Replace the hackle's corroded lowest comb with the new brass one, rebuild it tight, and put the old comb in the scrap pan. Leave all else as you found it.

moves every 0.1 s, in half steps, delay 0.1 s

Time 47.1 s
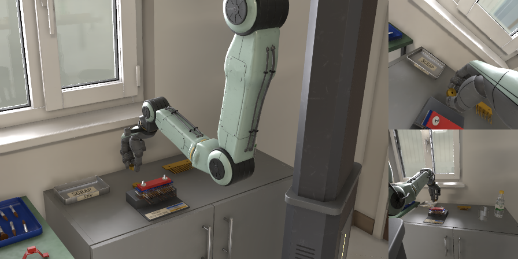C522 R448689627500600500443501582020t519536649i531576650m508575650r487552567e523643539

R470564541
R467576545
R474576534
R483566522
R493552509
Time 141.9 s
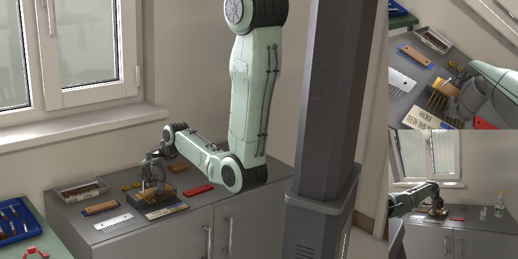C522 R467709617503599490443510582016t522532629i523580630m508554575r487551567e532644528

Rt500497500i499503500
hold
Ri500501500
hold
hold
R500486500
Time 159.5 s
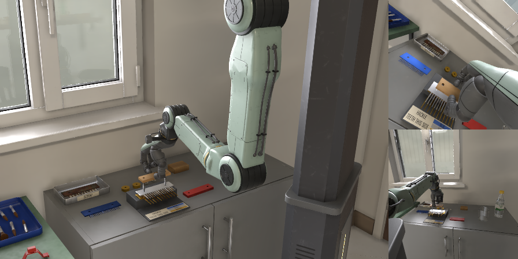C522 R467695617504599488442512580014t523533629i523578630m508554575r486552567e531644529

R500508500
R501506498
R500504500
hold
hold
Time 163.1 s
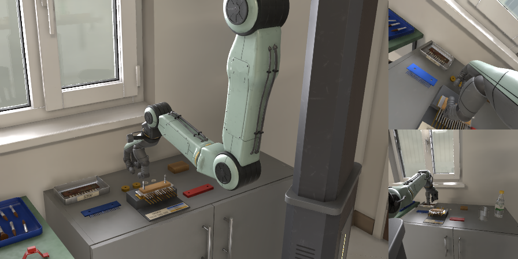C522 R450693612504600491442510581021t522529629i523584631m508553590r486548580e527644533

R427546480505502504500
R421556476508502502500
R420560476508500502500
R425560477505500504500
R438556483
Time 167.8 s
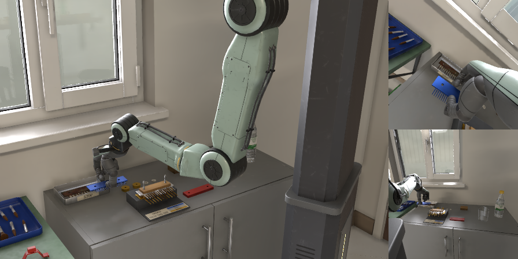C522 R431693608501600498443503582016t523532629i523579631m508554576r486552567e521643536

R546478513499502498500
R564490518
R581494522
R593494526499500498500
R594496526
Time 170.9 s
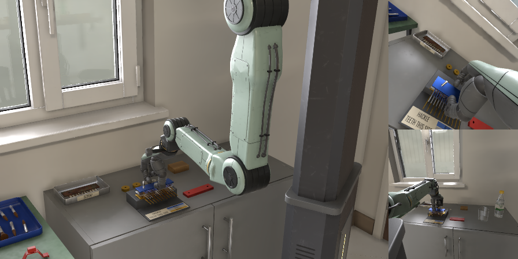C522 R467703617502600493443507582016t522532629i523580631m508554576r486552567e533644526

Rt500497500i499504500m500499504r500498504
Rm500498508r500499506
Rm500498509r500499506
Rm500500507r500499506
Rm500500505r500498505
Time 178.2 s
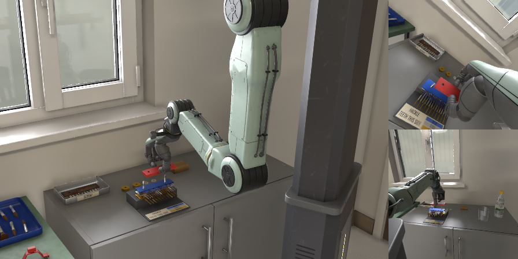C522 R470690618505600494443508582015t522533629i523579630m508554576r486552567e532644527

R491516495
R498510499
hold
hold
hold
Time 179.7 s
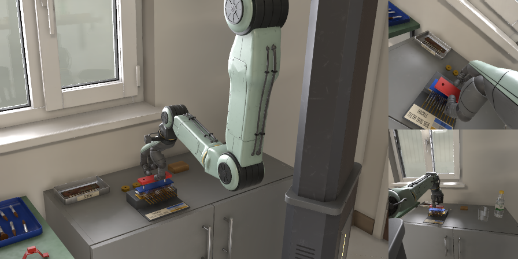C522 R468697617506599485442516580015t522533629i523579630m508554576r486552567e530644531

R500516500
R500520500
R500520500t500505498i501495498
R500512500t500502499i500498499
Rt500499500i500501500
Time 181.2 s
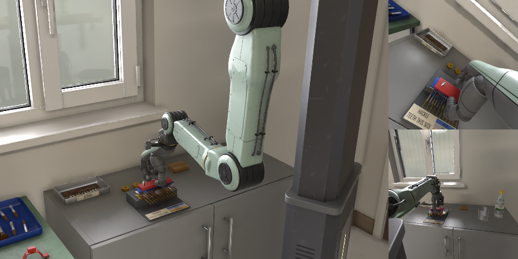C522 R468701617506599486442515580021t522528629i522584630m508553586r487550576e530644530

hold
Rm500500502r500499502
R500498500t500502500i500498500
R499488504t500506500i501495500
R499476510t500509500
R498466531502500501500t500508500i501495500
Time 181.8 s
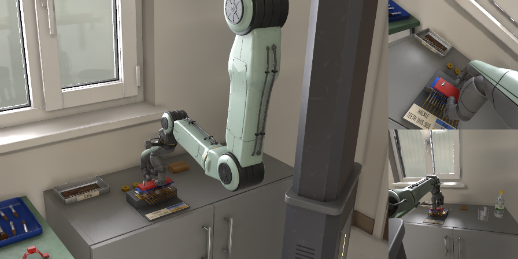C522 R468700618506599486442515580016t522532629i523581630m508552590r487548579e530644531

R496464551504500501500t500501499i500495500
R495472565506502502500i500495500
R494482573508502502500t500499500
R494490573509500505500t500502500
R495500569511500505500t500500501
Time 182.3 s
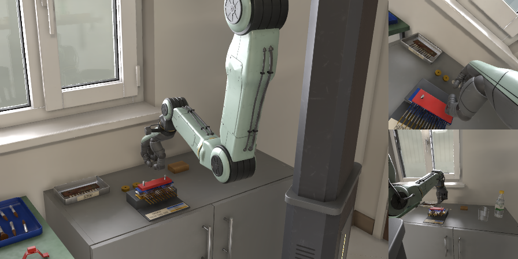C522 R466692634504599491443510581009t522536629i524574630m508552590r487548579e524643543

R496518559511500505500t500501499i500497499m500500499r500500499
R496538551510500503500t500501500i500499500m499500500r500500501
R496558553508502502500r500500501
R495570557507502504500t500504499i500498499m500500499r500500499
R495570546t500502500i500501500m500500501r500501500
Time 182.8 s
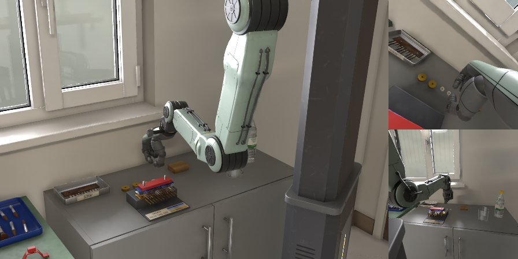C522 R465702651501600498443502582006t522537629i524573630m507552589r487548580e521640553

R497564534504500501500
R499550520m500500501r500500501
R500534508
R499516502
R500504500
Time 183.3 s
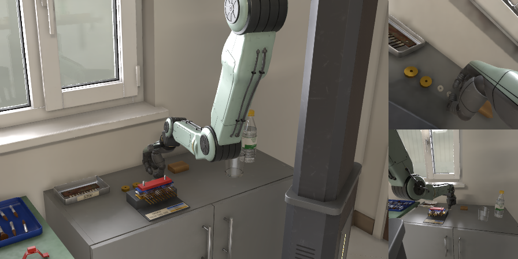C522 R464716658500600499443501582005t522539629i524574630m508552590r487548580e519638560

hold
hold
R500506500
R500512500
R500514500
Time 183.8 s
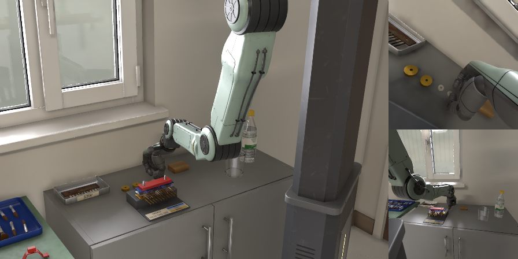C522 R464717658500600500443500582005t522539629i524574630m508552590r487548580e518638560

R500516500
R500514500
R501512498
hold
hold
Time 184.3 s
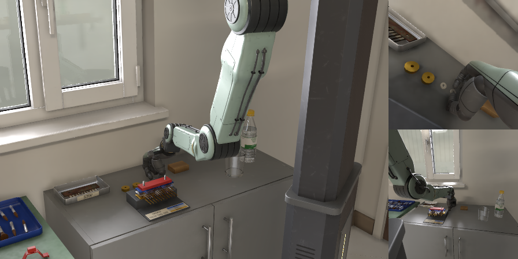C522 R464720658500600500443500582005t522539629i524574630m508552590r487548580e518637561

Rt500502500i500499501
Rt500505500i500496501
hold
R500502500t500499500i500499500
Rt500502498i500498498m500500498r500500498
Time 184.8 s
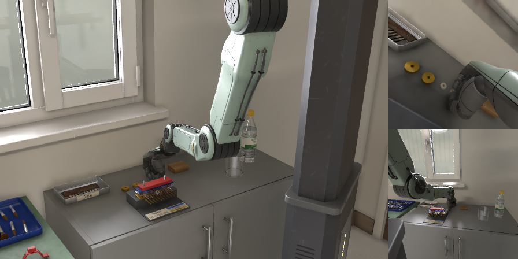C522 R464720658500600500443500582002t522541629i524572631m508552590r487548580e518637561

Rt501504497i501496497m500499496r500500496
hold
Rm500500496r500500496
Rm500500496r500500497
Rt500503499i500497499m500500496r500500497
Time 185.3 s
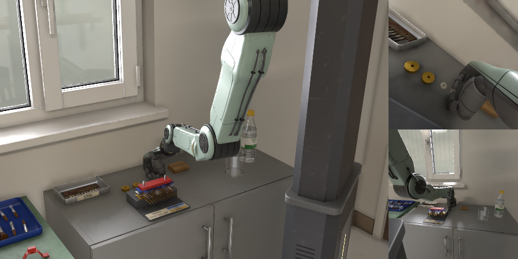C522 R464720658500600500443500582002t522541628i524572630m508552584r487549575e518637561

Rt500502500i500498500m500500496r500501497
Rm500501498
R500496500r500501499
R500490500t500503498
R500484500
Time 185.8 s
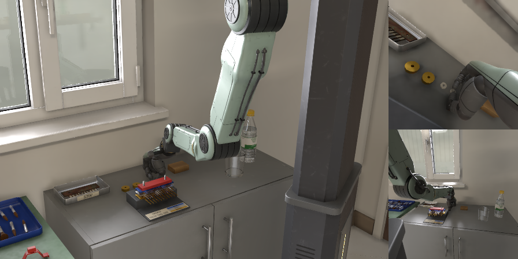C522 R464719658500600500443500582002t522541629i524572631m508553581r487550572e518637560

R500478500
R501470498
R501462496t501502500m500500501r500500501
R503454490
R507446481
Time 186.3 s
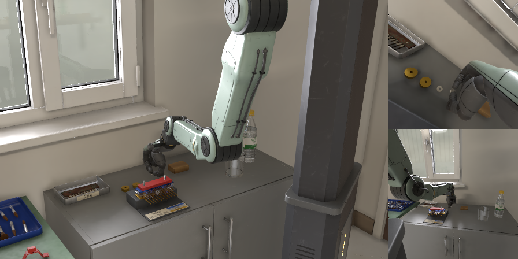C522 R465710657500600500443500582002t522541629i524572631m508553581r487550572e520639557

R512436466
R517430453t501504498i501496498r500500499
R521434446m500501498r500501498
R522448442i501495498m500501497r500501497
R523468432t500505498m500500497r500501497
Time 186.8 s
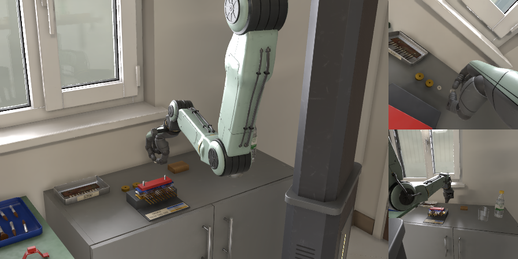C522 R470693644500600501443499582003t523541629i524572631m508553580r487551571e525643543

R528486423m500500497
R528498423r500501498
R526504428
R518512449
R510520472
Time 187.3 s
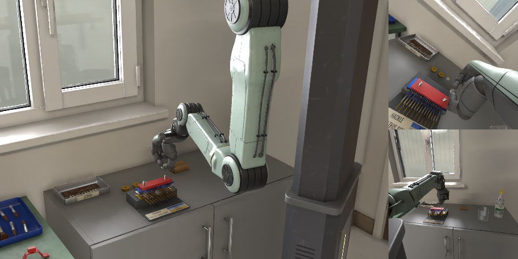C522 R476692625500600501443499582002t522541629i524572631m508553577r487552568e533644525

R503520488
R501516498
R500508500
hold
hold
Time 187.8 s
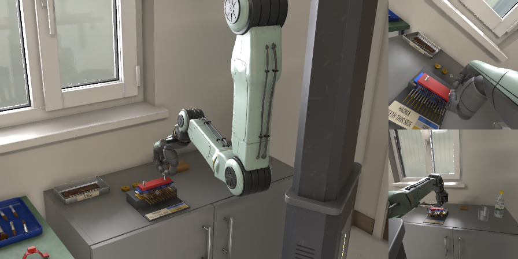C522 R477695623500600500443500582002t522541629i524572631m508553577r487552568e534644524

R502502501
R502506501501500498500
R502508501
R500508500
R500508500
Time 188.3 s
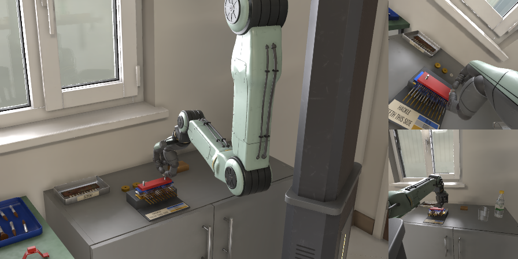C522 R477696624501600500443500582002t522541629i524572631m508553577r487552568e534644524

R500506500
R500504500
hold
hold
hold
R500510500
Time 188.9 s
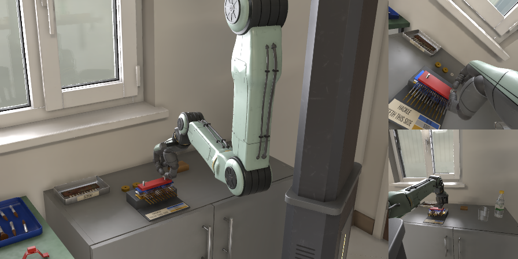C522 R477698624501600500443500582002t522541629i524572631m508553577r487552568e534644524

R500518500t501504498i500496498m500501499
R500512500t500501499i500499499m500500499
Rt500499500i500501500m500499500
Rm500499501
Rt500499500i500502500
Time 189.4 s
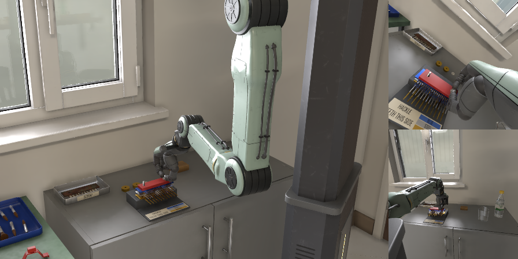C522 R477700624501600500443500582003t522541629i524572631m508553576r487552568e534644524

Rt500496500i500504500m500500505r500498504
Rm500500507r500499506
Ri499501500m500499508r500499506
Rm500500507r500499506
Rm500500505r500499505
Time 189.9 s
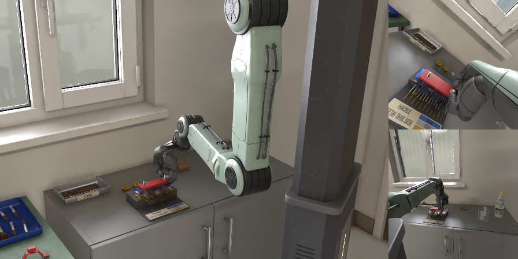C522 R477700624501600500443500582008t522537629i523576631m508552585r487550574e534644524

Rr500499505
Rm500500502r500499503
hold
R500498500t500501500i500498500
R499488502i500498499
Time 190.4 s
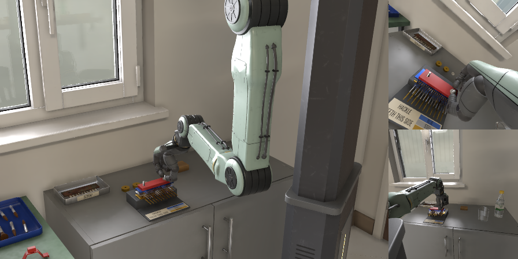C522 R477700624501600500443500582008t522537629i523576631m508552589r487548580e534644524

R497476503t501504498i501496498m500500497r500500497
R492466512t500499500i500499500m500500501r499500500
R485462523t500501499i500498499m500501500r500500499
R473474538t500500501i500501501m500500502r500500502
R463488552
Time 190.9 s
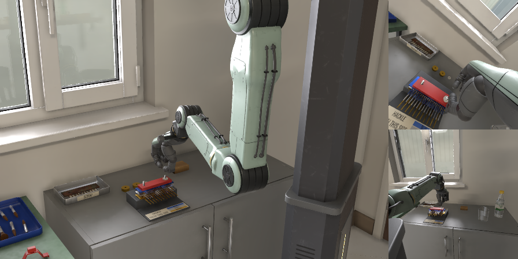C522 R474692629501600500443500582005t522538628i524573630m508552589r486548579e531644530

R461496558m500500501r500500501
R462504556
R468520547
R473538538501500502500
R473558538
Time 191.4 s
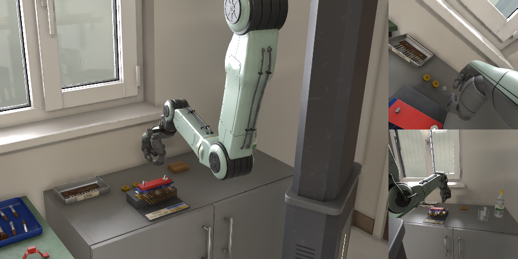C522 R464696643501600500443501582005t522539629i524574631m508552590r486548580e524642545

R472572542
R474574541
R479566532
R486550519
R493532509
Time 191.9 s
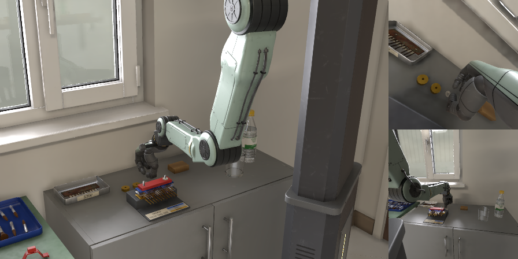C522 R458714653500600499443501582005t522539629i524574631m508552590r486548580e517639556

R498516501
hold
hold
hold
R500506500
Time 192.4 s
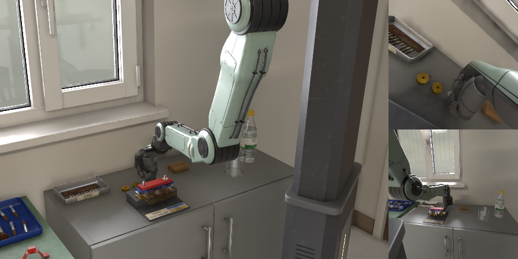C522 R457716653500600500443500582005t522539629i524574631m508552590r486548580e517638557

R501510502
R501514502
R500518500
R500516500
R500510500
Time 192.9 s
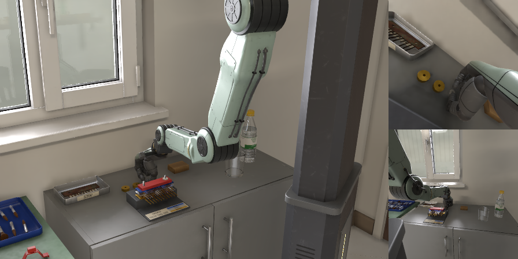C522 R457720653500600500443500582005t522539629i524574631m508552590r486548580e516638558

R500504500
hold
Rt500502500i500499500
Rt500505500i500495500
hold
Rt500499500i499500500
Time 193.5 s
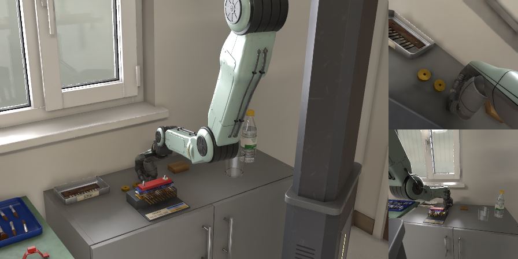C522 R457720653500600500443499582002t522541630i524571631m508552590r486548580e516638558

Rt500502498i500498499m500500499r500500499
Rt501504497i501497498m500499496r500500496
hold
Rt501505498i501496498m500500496r500500496
Rt500505498m500500496r500500497
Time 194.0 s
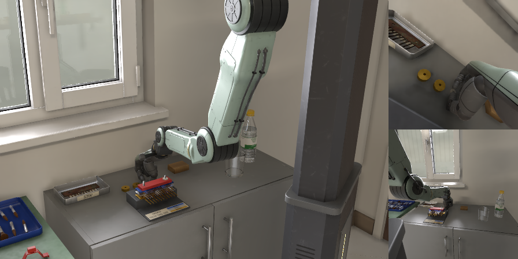C522 R457720653500600500443500582002t523541629i524572630m508552586r486548576e516638558

Rm500500496r500500497
Rm500500496r500501497
Rm500500496r500501497
R500496500
R500492500m500500497r500501497
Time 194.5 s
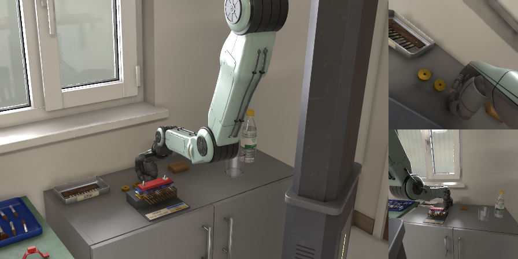C522 R457720653500600500443500582002t522541629i524572630m508552579r486549571e517638558

R498486499
R500480500m500501498r500501497
R500474500
R501468498
R500460494m500501499r500501499
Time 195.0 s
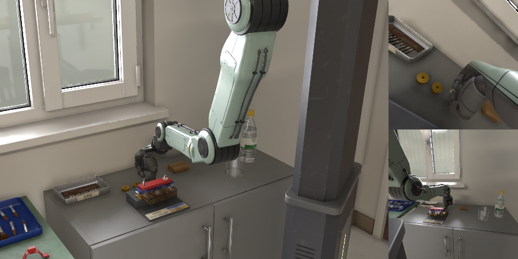C522 R457714653500600500443500582003t522541629i524572630m508553577r486551568e517639556

R499452487
R501444475
R503440459
R503442451498500499500
R505450445
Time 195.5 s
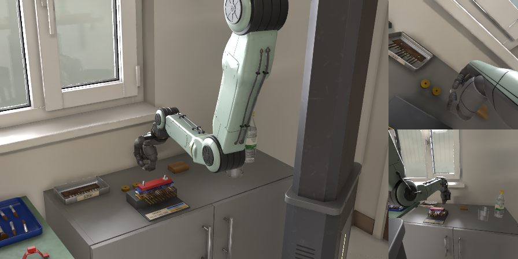C522 R458699644500600501443499582003t522541629i524572630m508554576r486552567e521641547

R504460433
R503470422
R506480412
R507488408
R506498419
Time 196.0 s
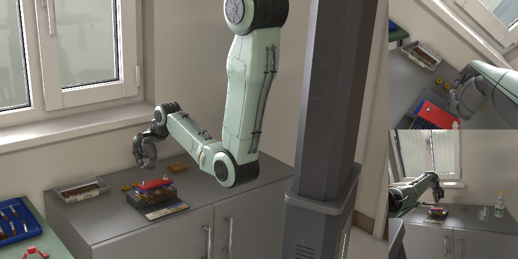C522 R459691623500600501443499582003t522541629i524572630m508554576r486552567e530644531

R504506433
R502516457
R500522477
R501518490
R501512496
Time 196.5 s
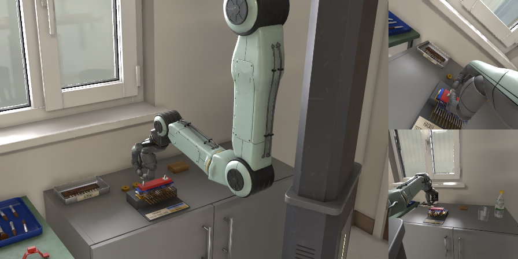C522 R460694612500600500443500582003t522541629i524572630m508554576r486552567e535644523

R500506500
hold
hold
hold
R500504500
R502508501
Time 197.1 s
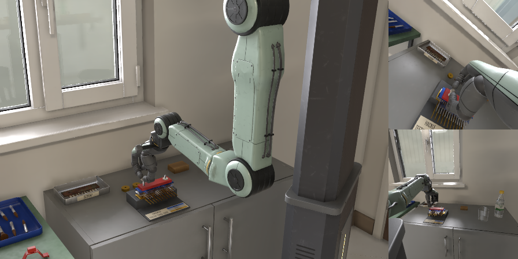C522 R460695612500600500443500582003t522541629i524572630m508554576r486552567e535644523

R502508501
R500506500
R500508500
R500508500
R500506500
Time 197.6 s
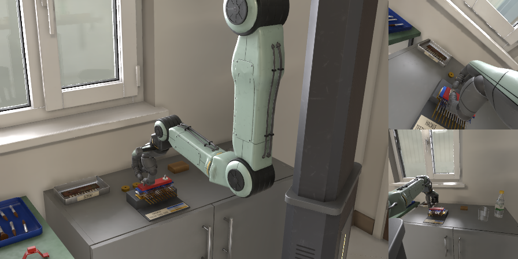C522 R460698612500600500443500582003t522541629i524572630m508554576r486552567e535644523

hold
hold
hold
R500508500
R500516500t501504499i500497499
R500512500t500501500i500499500
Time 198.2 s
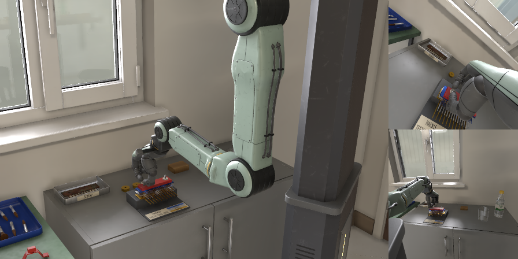C522 R460699612500600500443500582003t522541629i524572630m508554576r486552567e535644523

Rt500499500i500501500
hold
Rt500498500i500501500
Rt500497500i500503500m500499505r500498505
Rm500500507r500497508
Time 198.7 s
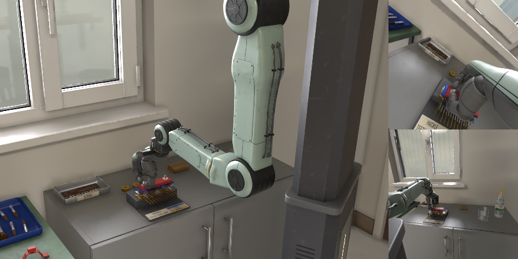C522 R460700612500600500443500582005t522539629i524573630m508554576r486551567e535644523

Ri499502500m500500507r500498509
Rm500500507r500499507
Rm500499506r500500505
Rm500500503
Rm500500502
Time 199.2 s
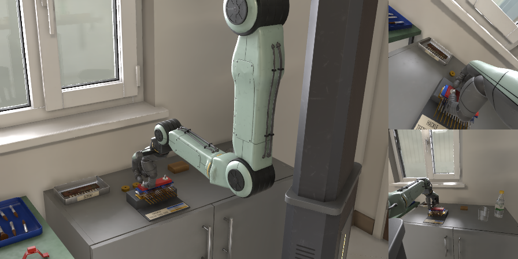C522 R460700612500600500443500582008t522537629i524575630m508552588r486548579e535644523

Rm500500502
R500496500
R500478500
R500460500
R500450500
R500454500
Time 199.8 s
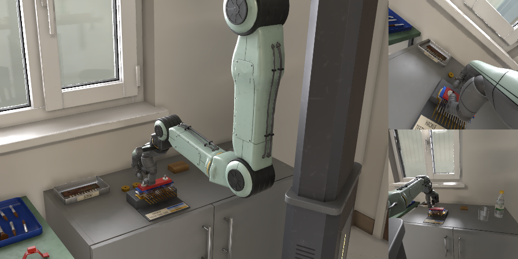C522 R460694612500600500443500582008t522537629i524575630m508552590r486549579e535644523

R500472500
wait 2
R500500500
hold
Rt500496505i499506507m499500505
Rt500483515i497520517m499503523
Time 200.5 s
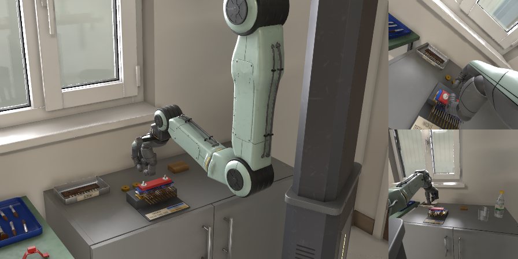C522 R460689612500600500443500582008t522537629i523576631m508552590r486549579e535644524

Rt501469520i503537519m498528549
Rt501461513i504540509m500564552
Rt499469504i509526501m501564533
Rt497483499i506512498m502544509
Rt497492498m501518500
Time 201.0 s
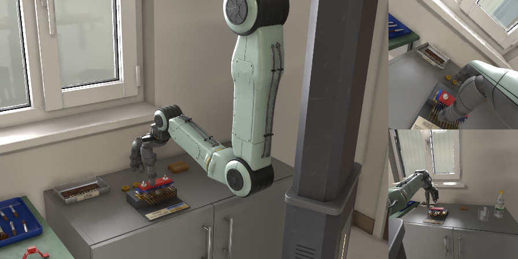C522 R460689612500600500443500582101t523495649i527622650m507608650r486549579e535644524

hold
hold
hold
hold
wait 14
R494490507t500507501i500495501m500498500
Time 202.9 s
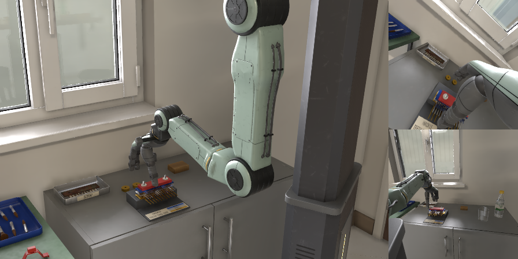C522 R460689612500600500443500582115t520487647i530625649m508625650r486549579e535644524

R487480517t500511501i500491501m500495500
R474484534t500512501i500489501m500492500
R461492551t500511500i500490500m500490500
R451498563t500511500i500490500m500489500
R451506565t500511500i500490500m500489500
